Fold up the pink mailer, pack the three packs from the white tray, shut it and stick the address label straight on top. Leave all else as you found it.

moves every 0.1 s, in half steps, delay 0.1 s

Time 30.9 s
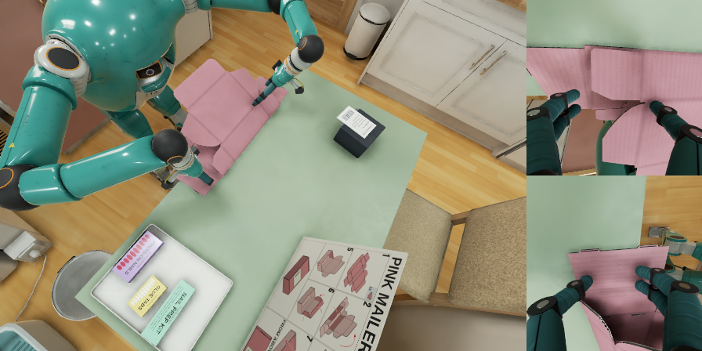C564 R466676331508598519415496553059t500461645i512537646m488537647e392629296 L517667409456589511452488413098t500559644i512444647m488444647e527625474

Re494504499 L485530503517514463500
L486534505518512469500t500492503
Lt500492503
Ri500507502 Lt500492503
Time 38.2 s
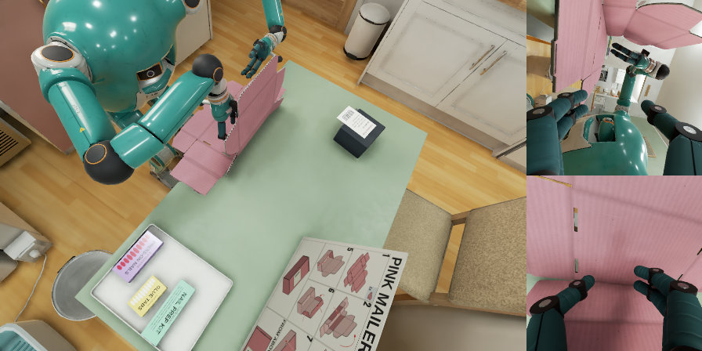C564 R491668367523597499526495596055t500463645i512535646m488535646e431625311 L502667440451496413513401497075t500547645i512455646m488455647e500616535

L493554502
L498538500
L500514500
L500502500500500498500
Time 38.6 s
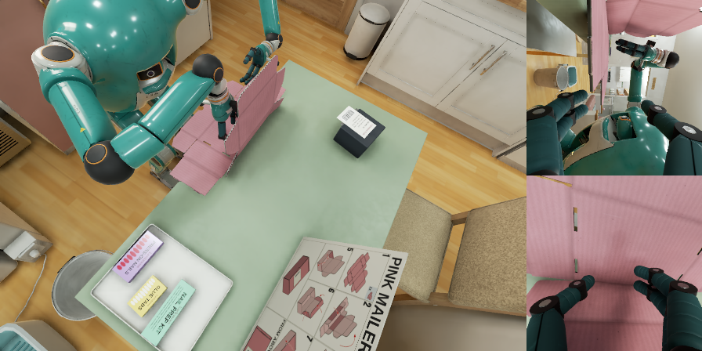C564 R491668367523597499526495596055t500463645i512535646m488535646e431625311 L500675441451496413502400503075t500547645i512455646m488455647e502622535

hold
hold
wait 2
L500500502
L499500504
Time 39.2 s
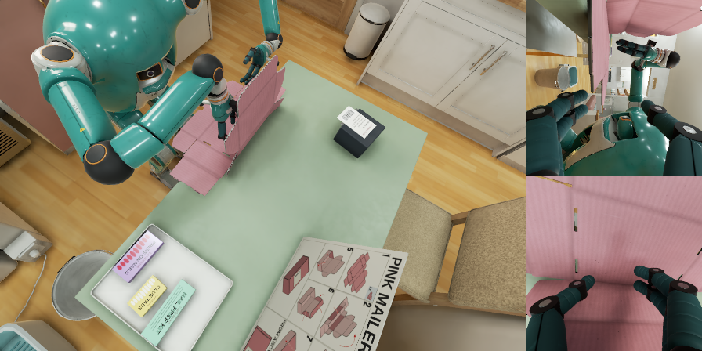C564 R491668367523597499526495596055t500463645i512535646m488535646e431625311 L500675441451497413501400503075t500547645i512455646m488455647e502622535

hold
hold
hold
R502530499500496500500 L489496502500498500500
R503556495500492500500e493526494 L481492504500496500500
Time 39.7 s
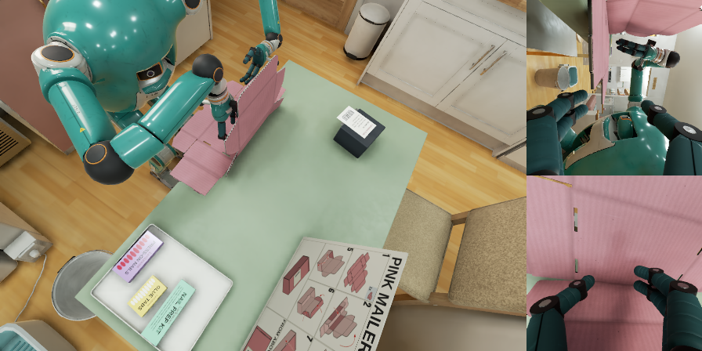C564 R491668367524597499526495596055t500463645i512535646m488535646e431626311 L500675442451497413501400503075t500547645i512455646m488455647e502621535

R501556496e495524497 L479492503500494500500
R500540498500498500500e498518500 L476492498
R500530502 L468496470500498500500
L462500437
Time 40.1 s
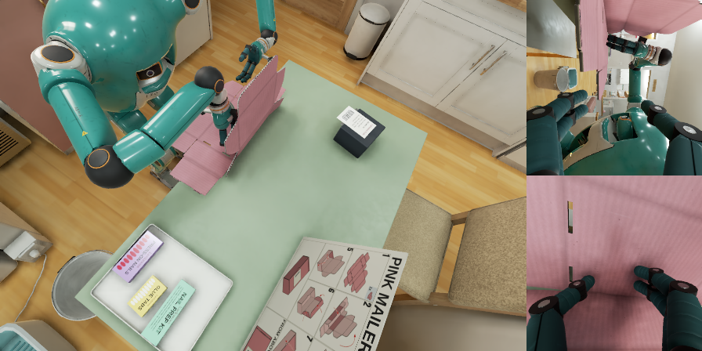C564 R492676367524597499523496597055t500463645i512535646m488535646e431628311 L495673442454497412501400503075t500547645i512455646m488455647e500617536

Ri500501501 L458500420
L456502419e522548487
L456500419e525552481
Rt500501502i500501502 L459496424503498503500t500496500i500504500m500504500e525548475
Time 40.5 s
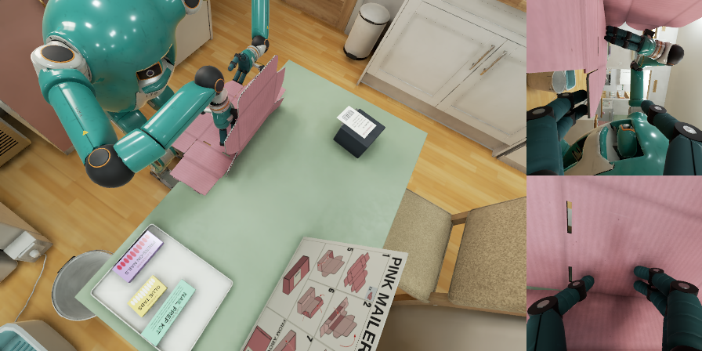C564 R492676367524597498523496597055t500463645i512535646m488535646e431629311 L484673425454496411501400503075t500547645i512455646m488455647e505629533

L477484449511496513500t500495500i500505500m500505500
Ri500502502 L497472477519492523500t500495500i500505500m500505500
L509466488522492528500t500495500i500499500m500501500
L512466486520492529500t500495500i500505500m500504500
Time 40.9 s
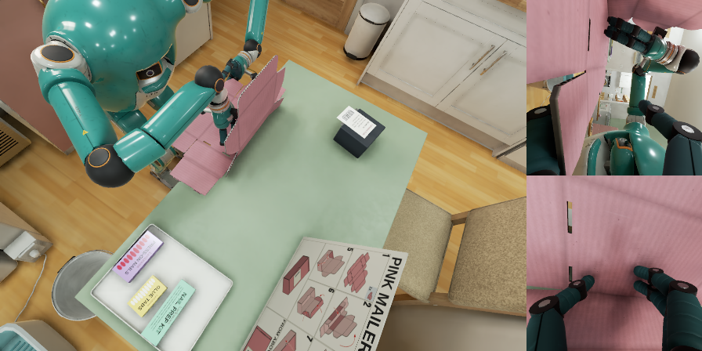C564 R492676367524597498523496597055t500463645i512535646m488535646e431628311 L480670416457499410510401496068t500543645i512457646m488457647e507630531

L514468483520494529500t500488498i500514499m500512499
L517470480522494530500t500480496i500523498m500521498
L520472476522496530500t500480495i500525497m500521497
Ri500504502 L523474475521498532500t500509501i500507500m500500501
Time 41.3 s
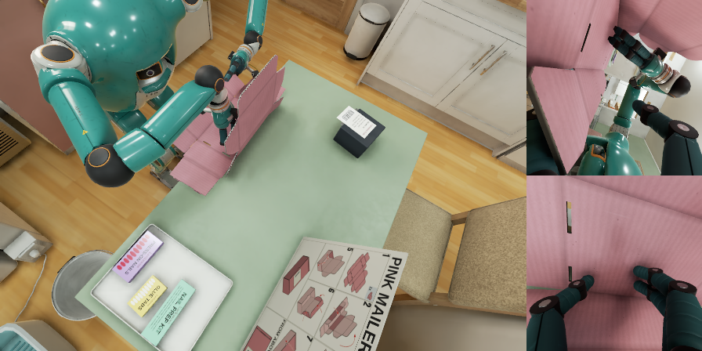C564 R492676367524597498523496597055t500463646i512534646m488535646e431628311 L483664413461506408532407481055t500531644i512456646m488462646e506624531

L529480474522500530500t500516503m500492501
Rt500501501 L532484471522502530500m500488502
L535490467520506528500i500507501m500495500
L535494465521510526500i500510501m500499500
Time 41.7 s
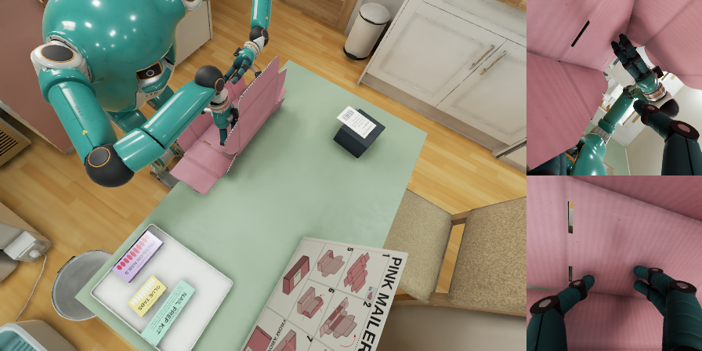C564 R492676367524597498523496597055t500463646i512535647m488535646e431628311 L488660409459512410552422466061t500537645i512455646m488463647e508622529

R498530500503498503500 L538498462521516522500i500512501
Ri500504501 L540502460522520518500i500514500
L540508460521524513500i500515499
L538514464518526511500i500515499
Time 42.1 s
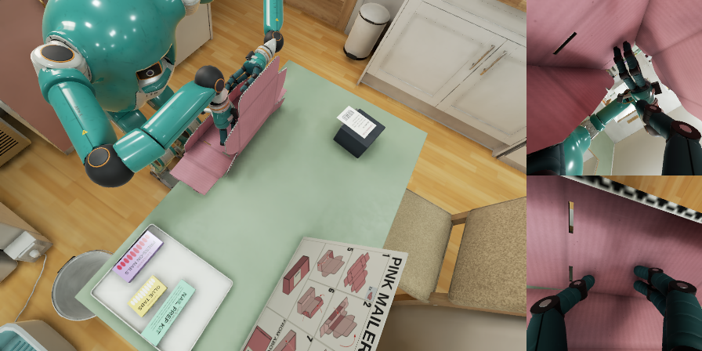C564 R492676367524597498523496597055t500464646i512535647m488535646e431628311 L495660401444519420558440445063t500539645i512456647m488462647e517625516

L528512476511516505500i500515499
Li500514499
Li500510499
L507504498500500498500
